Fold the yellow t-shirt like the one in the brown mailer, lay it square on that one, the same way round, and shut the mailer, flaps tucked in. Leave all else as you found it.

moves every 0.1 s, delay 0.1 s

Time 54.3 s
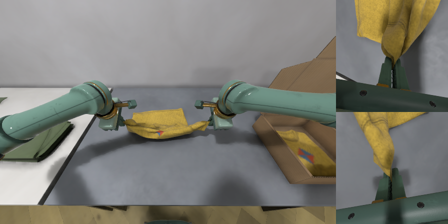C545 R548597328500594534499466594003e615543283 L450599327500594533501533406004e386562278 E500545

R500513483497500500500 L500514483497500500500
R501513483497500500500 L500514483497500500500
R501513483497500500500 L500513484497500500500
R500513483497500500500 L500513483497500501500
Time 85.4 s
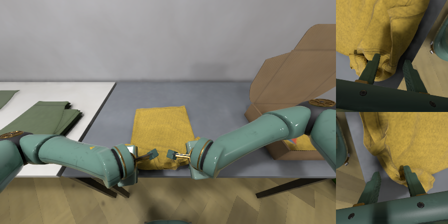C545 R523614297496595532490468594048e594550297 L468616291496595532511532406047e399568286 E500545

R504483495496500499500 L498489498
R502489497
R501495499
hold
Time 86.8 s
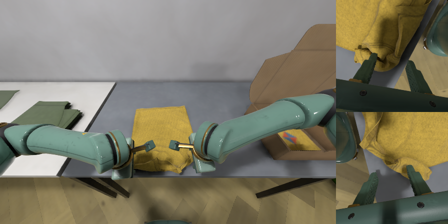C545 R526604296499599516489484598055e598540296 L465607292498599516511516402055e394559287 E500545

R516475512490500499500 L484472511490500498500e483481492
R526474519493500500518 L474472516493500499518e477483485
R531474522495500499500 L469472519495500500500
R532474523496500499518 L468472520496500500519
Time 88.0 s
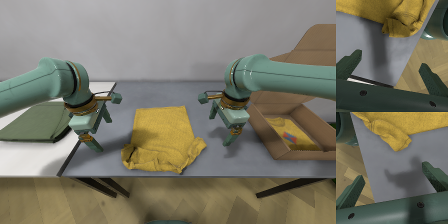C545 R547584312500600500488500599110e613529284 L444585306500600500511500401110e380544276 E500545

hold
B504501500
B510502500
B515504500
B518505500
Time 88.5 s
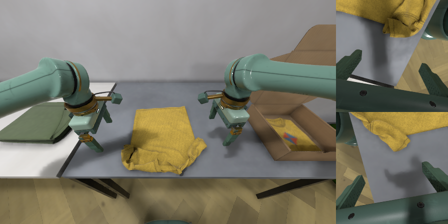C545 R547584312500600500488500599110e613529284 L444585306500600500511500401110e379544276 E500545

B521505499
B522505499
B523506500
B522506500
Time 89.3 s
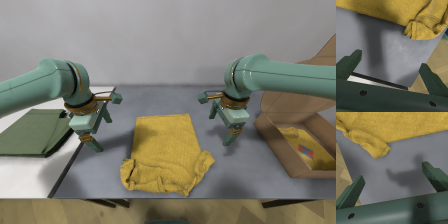C545 R547584312500600499488501599110e613529284 L444585306500600500511500401110e380544276 E500545

hold
hold
hold
hold
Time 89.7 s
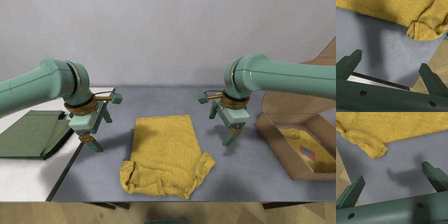C545 R547584312500600500488500599110e613529284 L444585306500600500511500401110e380544276 E500545

R495506517500500500491 L505505517500500500491
R489511534500501500483 L509511534500501500482
R487515543 L511515544
R487514543501501500491 L511514544501501500492
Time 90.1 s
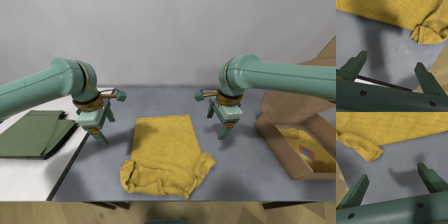C545 R544587321500600499489501599093e607532290 L447588315500600499510499401092e385547282 E500545

R487514542501501500500 L511513542501501500500
R487514542501501500491 L511513542501501500491
R487514543501501500500 L511514543
R487514543501501500491 L511513544501501500491e531515517
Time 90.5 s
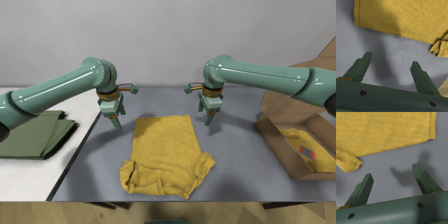C545 R539593339500600499490501600075e595537297 L451594333500600499509499400075e397552291 E500545

R487514542501501500500 L511513543
R487513539502501500500 L510513540
R492509525 L507508525
L502502509
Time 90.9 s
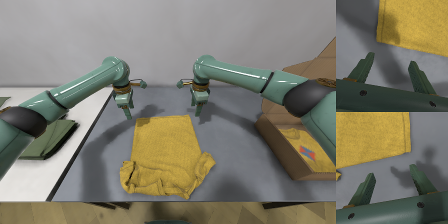C545 R534599356500600499492501600066e581541302 L456600350500600498508498400066e409556296 E500545

hold
L500499499
hold
hold
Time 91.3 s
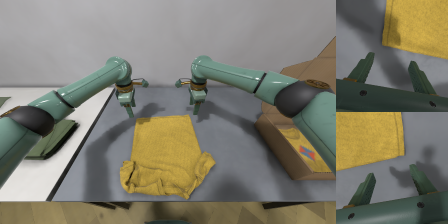C545 R534599357500600500492500600066e581541302 L456600351500600500508500400066e409556297 E500545

R499499501 L500498500
L500498500
hold
hold
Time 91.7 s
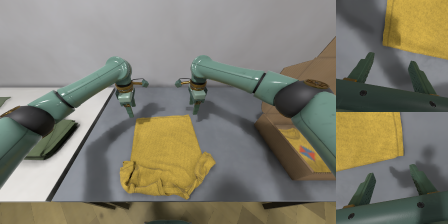C545 R533599357500600500492500600066e580541302 L456600351500600500508500400066e410556297 E500545

hold
R496516505500502500489 L504516505500499500489
R492533511500504500478 L507534511500497500478
R489543514500505500500 L508543514500495500500
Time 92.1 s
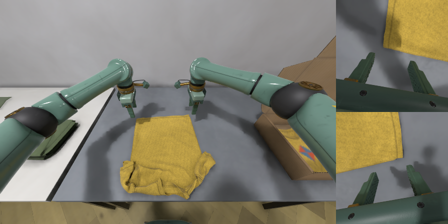C545 R531608360500600500496500600044e576545303 L458609354500600499511499401044e413560297 E500545

R490540513500505500500 L507540514501495500500
R494530507 L505531508
R498520502 L502522502501499500500
R500511500 L500512500
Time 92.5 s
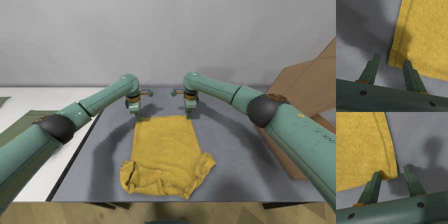C545 R529619363500600499499501600044e568553303 L459621357500600499515499401044e419566297 E500545

R500507500 L500506500
R500504500 L500503500
R500503500 L500502499
L500501499
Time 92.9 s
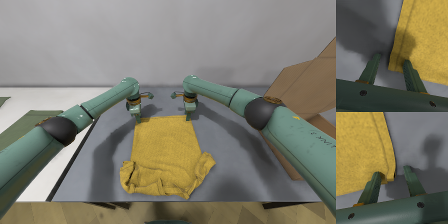C545 R529621363500600500499500600044e567554303 L459623357500600500515500401044e419567297 E500545

hold
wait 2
R500501499501500500495 L500500500500500500495
hold
R501501500
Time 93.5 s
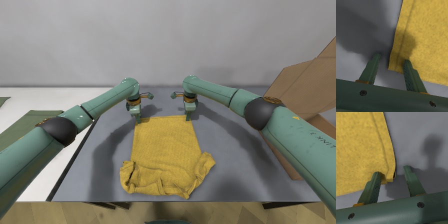C545 R529621363500600500499500600039e567554303 L459623357500600500515500401039e419567297 E500545

hold
R500501500500500500494 L500500500500500500494
hold
R500501500500500500494 L500500500500500500494
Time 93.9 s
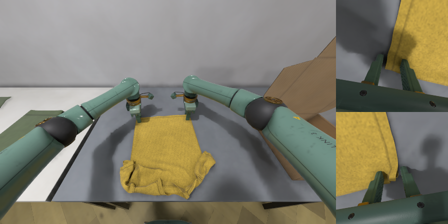C545 R529621363500600500499500600033e567554303 L459623357500600500515500401033e419567297 E500545

hold
R500501500500500500492 L500500500500500500492
hold
L501500499501500500503
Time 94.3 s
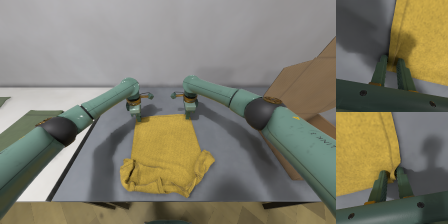C545 R529621363500600500499500600019e567554303 L459623357500600499515499401019e420567297 E500545

hold
R501501500501501500496 L500500500500500500496
hold
R501501500500500500500
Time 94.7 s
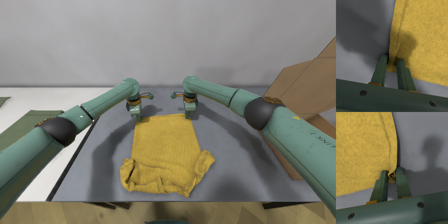C545 R529621363500600500499500600016e567554303 L460623357500600500515500401015e419567297 E500545

hold
R500501500500500500494 L500500500500500500494
hold
hold
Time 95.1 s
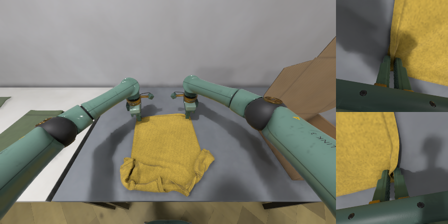C545 R529621363500600500499500600010e567554303 L460623357500600500515500401009e419567297 E500545

hold
R500501499500500500497 L500500499500500500497
hold
R501501500500500500504 L500500500500500500505
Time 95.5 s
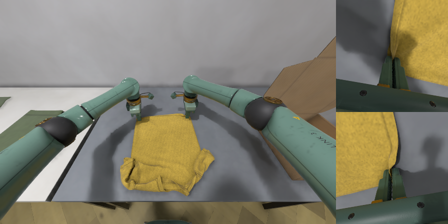C545 R529621363500600500499500600004e567554303 L460623357500600500515500401003e419567297 E500545

hold
R500501499500500500495 L500500500500500500495
R500501499
hold
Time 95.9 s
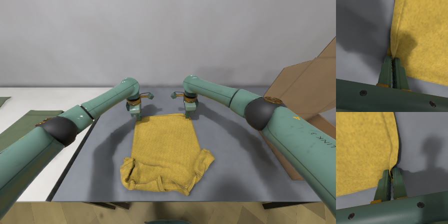C545 R529621363500600500499500600003e567554303 L460623357500600500515500401002e420567297 E500545

hold
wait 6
R501494497 L500492497500501500500
R501487494 L500485494500502500500
R501481492 L501481492500502500500
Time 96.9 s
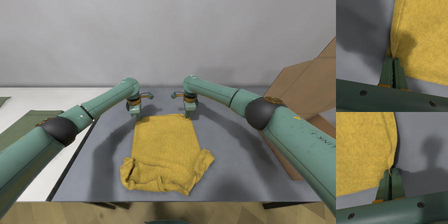C545 R529618362500600500499500600003e570553303 L460620356500600500513500401002e418566296 E500545

R501481492 L501481492500502500500
R501482492e510486501 L501481492500503500500
R501482493e510486500 L500482493500503500500
R501481492 L500481493500502500500
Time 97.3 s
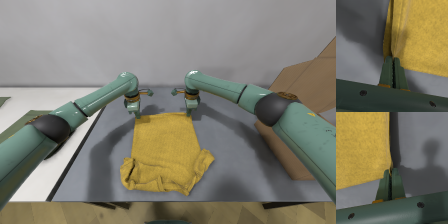C545 R529612359500600500499500600003e575548303 L460613353500600500510500401002e414563296 E500545

R501481491 L501481492500502500500
R501480489 L501480488500502500500
R502479484501500499500 L502478485
R502477482 L502477483500501500500
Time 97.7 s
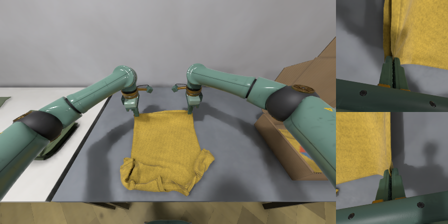C545 R530603354500600501499499600003e580543302 L460604348500600501508501400002e410559296 E500545

R503477481501500500500 L502476483500501500500
R502476482 L502477483500501500500
R502477482 L502477484501501500500
R502477481501500500500 L502477484501501500500
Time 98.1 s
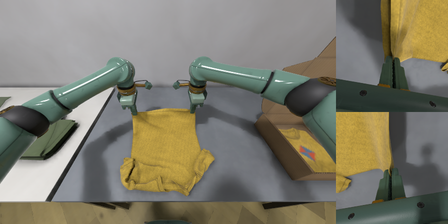C545 R531593347500600502499498600003e587537300 L461594342500600503506503400002e405553296 E500545

R502477481 L502477483
R502476482 L502477483500501500500
R502476482500500500500 L502477484501501500500
R502477482501500500500 L502477484501501500500e494486498
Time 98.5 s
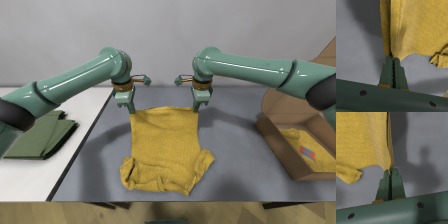C545 R532583339500600504499496600003e592530298 L462585335500600504505504400002e402546295 E500545

R502477482 L502477483
R502476482501500500500 L502477483500501500500
R502476482 L502477484501501500500
R502477482 L502476484501501500500
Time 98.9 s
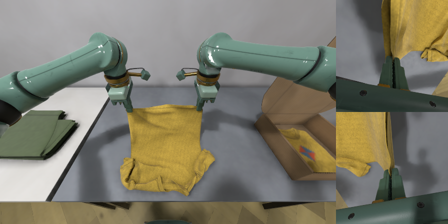C545 R532574331500600506499494600003e596523295 L463575329500600506504506400002e400539294 E500545

R502477482501500500500 L502477483501501500500
R502477482 L502477483
R502477482 L502477483501501500500
R502477482501500500500 L502477484501502500500
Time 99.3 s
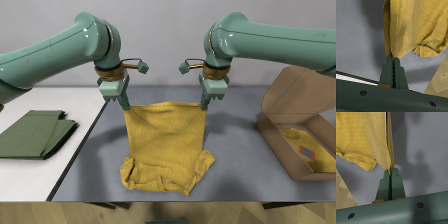C545 R533564324500600507499493600003e599516291 L464566322500600507503507400002e398530292 E500545

R502477482 L502477484
R502476482 L502477484501501501500
R502478483501500500500 L502479484e500485497
R501486489 L501486490e500491498
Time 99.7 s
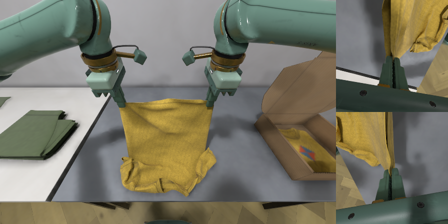C545 R534556317500600508499492600003e601509287 L464558316500600509501509400002e398522291 E500545

hold
hold
R500500500 L500500500
hold
